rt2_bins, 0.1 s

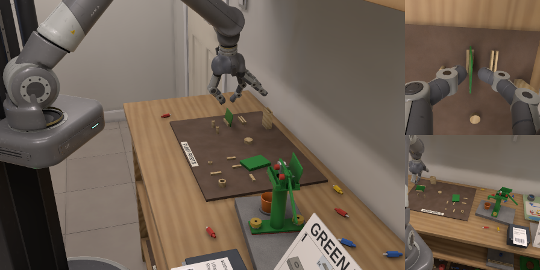R 411 537 110, -4 19 -98, 81 58 8, 15, tips 0 -21 176, 30 124 157, 0 18 178, -30 125 157. Camera 818 -793 675, -31 83 -46, 94 35 0

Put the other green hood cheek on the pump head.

0 128 128 125 128 128 128 229 128 128 128 128 128 128 128 128 128 128 128 128
